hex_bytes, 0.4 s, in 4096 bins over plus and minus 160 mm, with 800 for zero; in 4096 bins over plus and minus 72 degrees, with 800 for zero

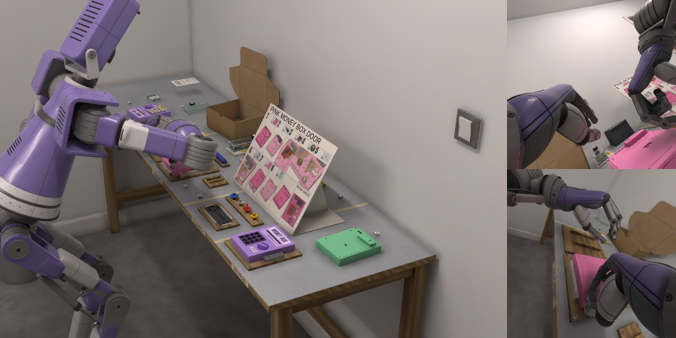R -280 1079 2240, 1 100 7, 15 -7 99, 0, tips 18 38 106, 20 52 108, 6 44 70, -10 41 61. L -291 1010 2363, 88 47 2, -47 88 -1, 11, tips 15 -34 125, 21 -59 126, 4 -60 125, -12 -60 122. Base. Camera 1122, 0 44 90, 100 0 0

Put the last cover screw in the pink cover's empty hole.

80D7EF821800800800FFF800800800800800800800800800800800800800800800800800800E22800800800800800800800800800800800800800800800
